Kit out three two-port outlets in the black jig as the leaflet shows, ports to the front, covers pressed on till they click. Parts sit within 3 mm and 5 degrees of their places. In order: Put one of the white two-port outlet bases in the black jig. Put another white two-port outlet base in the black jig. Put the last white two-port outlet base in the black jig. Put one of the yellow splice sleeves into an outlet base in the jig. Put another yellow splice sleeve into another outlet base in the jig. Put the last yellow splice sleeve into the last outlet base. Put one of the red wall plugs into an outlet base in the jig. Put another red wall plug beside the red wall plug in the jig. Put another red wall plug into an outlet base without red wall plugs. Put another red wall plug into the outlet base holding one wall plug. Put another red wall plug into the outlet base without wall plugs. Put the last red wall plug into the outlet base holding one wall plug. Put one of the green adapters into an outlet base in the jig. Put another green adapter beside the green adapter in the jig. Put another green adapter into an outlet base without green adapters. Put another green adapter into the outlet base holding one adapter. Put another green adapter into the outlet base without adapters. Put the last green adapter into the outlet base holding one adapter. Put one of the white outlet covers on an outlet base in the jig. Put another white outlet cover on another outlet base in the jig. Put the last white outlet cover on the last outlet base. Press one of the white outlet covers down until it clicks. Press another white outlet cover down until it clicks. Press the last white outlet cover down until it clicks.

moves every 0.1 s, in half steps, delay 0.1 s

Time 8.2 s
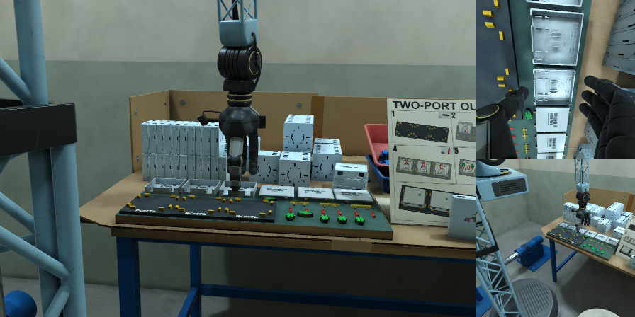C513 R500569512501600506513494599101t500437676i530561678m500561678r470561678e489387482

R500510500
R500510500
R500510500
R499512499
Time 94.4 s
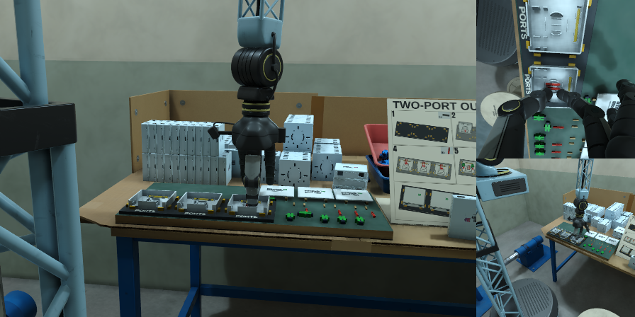C513 R508572476500600500513500599007t500482676i530613665m500512678r470613665e508387472

Rt500501499i500502499m500499499r500503499
Rt500499499i500507495m500504499r500507495
Rt500497500i500510492m500507500r500509492
Rt500496500r500506495
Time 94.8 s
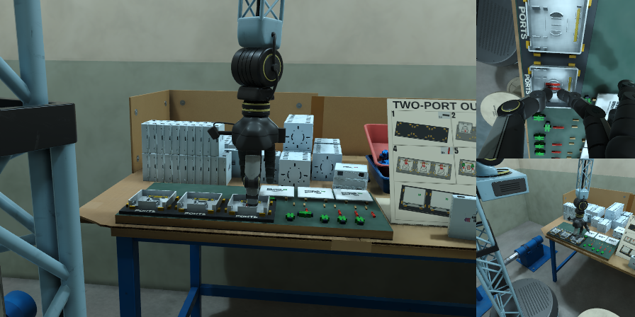C513 R508572476500600500513500599008t500482676i530617663m500513677r470618663e508387472

Rt500497500
Rr500504497
R500496500r500504496
R500490500
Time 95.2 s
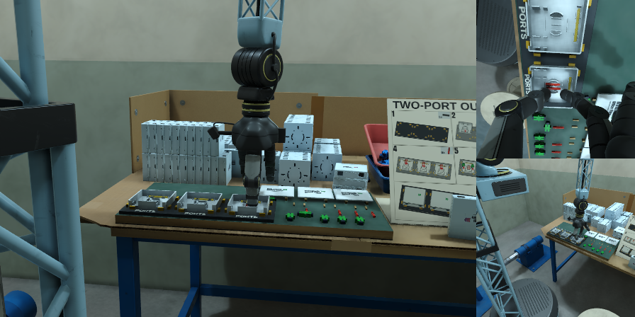C513 R508572476500600500513500599017t500479676i530625657m500519678r470622659e508387472

R500482500
R501476499
R507478498
R518486498
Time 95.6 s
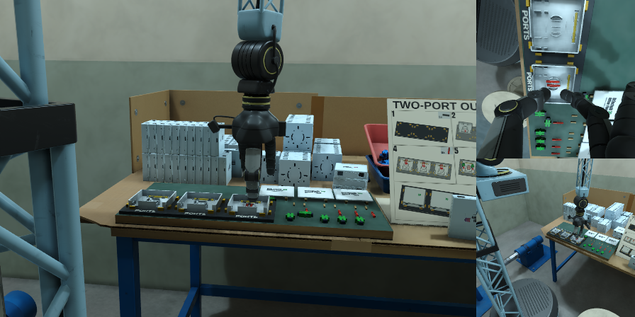C513 R509567476500600500513500599017t500479676i530625657m500519678r470625657e508383472

R541494500
R564498500
R583500496
R597500496
